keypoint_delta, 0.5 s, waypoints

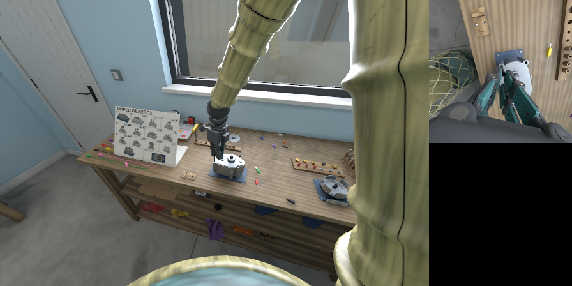R 14 456 498, 0 100 1, 64 -1 77, 9. Base. Camera 618, 0 62 79, 100 0 0

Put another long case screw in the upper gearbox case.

R500514501505499505493499492 B501500500
